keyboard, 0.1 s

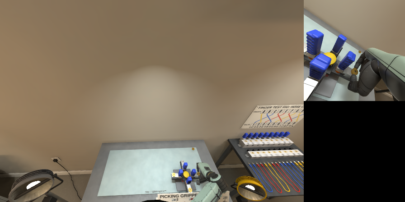R 364 961 341, 0 100 0, 9 0 100, 12, tips 22 35 129, 24 77 131, 8 54 89, -13 49 79. Base. Camera 1071, 0 60 80, 100 0 0

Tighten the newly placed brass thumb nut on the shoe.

> thumb -5 1 0 index 5 -2 0
